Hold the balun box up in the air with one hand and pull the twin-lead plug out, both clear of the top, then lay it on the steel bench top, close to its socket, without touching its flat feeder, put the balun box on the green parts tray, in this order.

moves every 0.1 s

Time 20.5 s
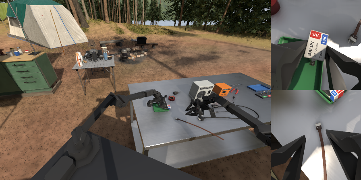C535 R590648390448583518542507591042 L566664421566575501504497400035

L500509503
hold
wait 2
L499499501
L500488500501500500500
L501475500502500498500
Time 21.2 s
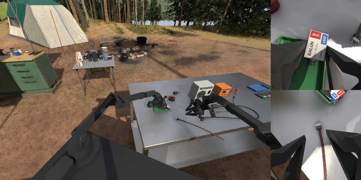C535 R590648390448583518542507591042 L567665421567574501505497400035

L502460500502501497500
L501447502503501496500
L491443507
L479446515504500495500
L467460521503499496500
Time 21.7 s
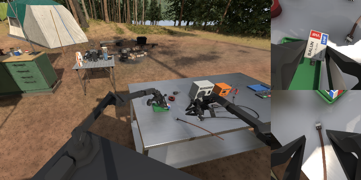C535 R590648390448583518542507591042 L564659421566575500503498400035

L461477524502498498500
L469491521501498498500
L481499513501498498500
L493503505
L500503501502499497500
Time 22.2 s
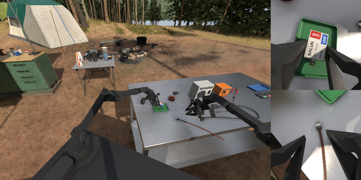C535 R590648390448583518542507591042 L552664428564576500505496400035

L503503501502500498500
L503502502
L503502501
hold
hold
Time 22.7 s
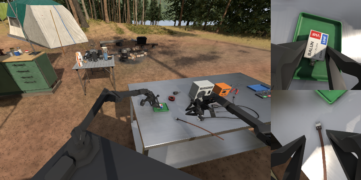C535 R590648390448583518542507591042 L552668428565576501505497400035

hold
L503492501501499498524
L503490501
L503488500
L503484500
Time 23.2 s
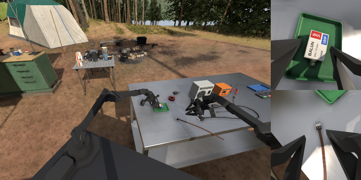C535 R590648390448583518542506591042 L552668428565576501505497400059

L501476500
L499465500
L494448500
L489431501
L482423503503500496500
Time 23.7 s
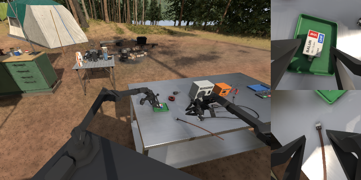C535 R590647390448583518542506591042 L550662427564577500505496400059

L476427504
L475437503
L478446502
L485457500
hold
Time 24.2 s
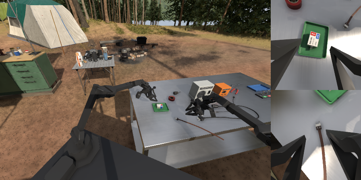C535 R590647390448583518542506591042 L541646427564577500505496400059

hold
L499477500
hold
hold
hold
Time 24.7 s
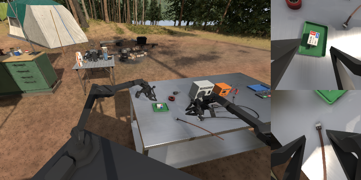C535 R590647390448583518542506591042 L541645427564577500505496400059

hold
hold
hold
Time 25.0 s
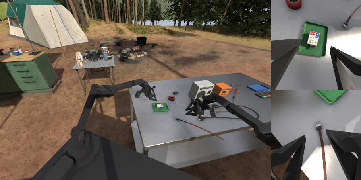C535 R590647390448583518542506591042 L541645427564577500505496400059

hold
hold
hold
hold
R499476503505500501500
done
